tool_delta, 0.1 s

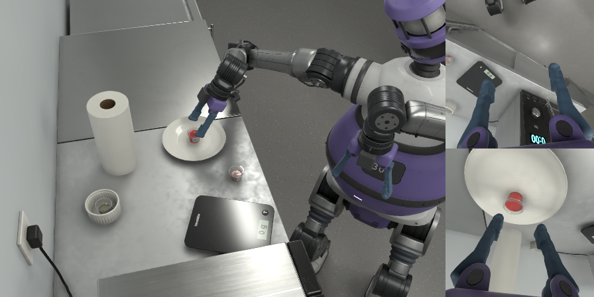R -71 961 1018, -48 86 -15, 30 0 -95, 60. L 310 791 658, 0 100 0, 85 0 -53, 100. Camera 1050, 0 72 69, 100 0 0

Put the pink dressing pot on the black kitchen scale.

R514542483491501486500 L500500500
